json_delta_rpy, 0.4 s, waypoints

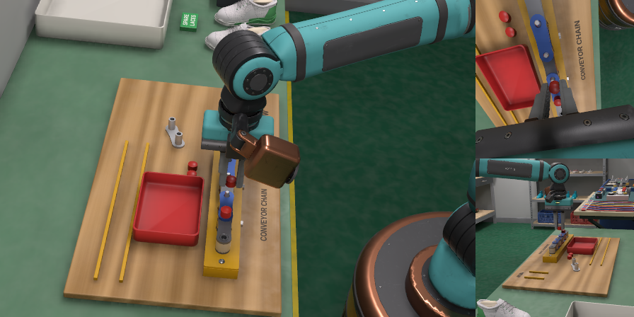R 706 24 111, 0 0 -100, -92 39 0, 17. Camera 1132 929 972, -33 -70 -63, -93 35 10

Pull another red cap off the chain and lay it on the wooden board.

{"arm": {"position": {"x": -45.0, "y": 31.5, "z": -30.9}, "rotation": {"roll": 0.1, "pitch": 0.0, "yaw": 0.0}, "grip": 0.00}}
